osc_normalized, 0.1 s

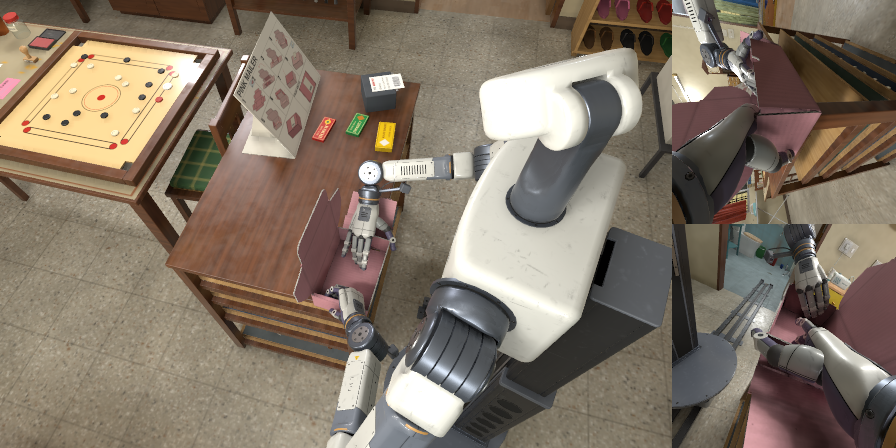R 372 -135 830, -23 14 -96, -12 98 17, 55, tips 83 59 91, 26 143 97, 3 115 127, -13 108 121, -40 125 82. L 374 81 847, 69 10 -72, -21 98 -7, 11, tips 14 -34 124, 21 -59 125, 4 -61 125, -13 -61 121, -27 -60 110. Base. Camera 83 432 1965, 32 -44 -84, -86 -50 -7

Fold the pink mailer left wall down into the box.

[0.000, 0.000, 0.000, 0.000, 0.000, 0.000, 0.11, -0.021, 0.029, -0.007, 0.000, 0.000, 0.000, 0.000, 0.000, 0.000, 0.000, 0.000, 0.000, 0.000, 0.000, 0.000, 0.000, 0.000, 0.000, 0.000, 0.000, 0.000, 1.00, 0.000, 0.000, 0.000, 0.000, 0.000, 0.000, 0.000, 0.000, 0.000, 0.000, 0.000, 0.000, 0.000, 0.000, 0.000, 0.000, 0.000, 0.000]
